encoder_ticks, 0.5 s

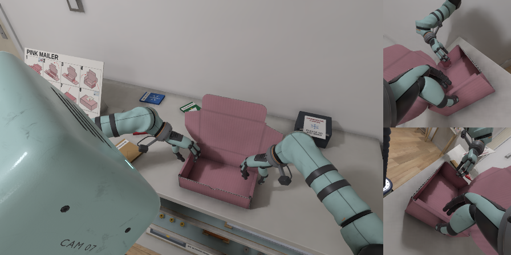R joints 58 50 -43 89 112 -83 -16, 535 -158 61, -1 -5 -100, 19 98 -5, 32, tips 13 18 105, 18 62 106, 3 62 105. L joints 62 49 -53 93 111 -54 -21, 528 59 72, 5 -23 -97, -22 95 -24, 28, tips 13 -19 104, 18 -59 105, 3 -60 105. Torso joints 213. Base. Camera 41 -171 691, 68 30 -67, 38 -92 -3
2707,2619,1563,3063,3326,1106,1864,32,13,18,105,18,62,106,3,62,105,2748,2602,1440,3111,3305,1432,1806,28,13,-19,104,18,-59,105,3,-60,105,213,0,0,2048

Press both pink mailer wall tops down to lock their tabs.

2709,2668,1601,3057,3446,1046,1792,34,13,16,105,18,62,106,3,62,106,2857,2609,1385,3087,3367,1276,1872,28,13,-19,104,17,-60,105,3,-60,105,213,0,0,2048
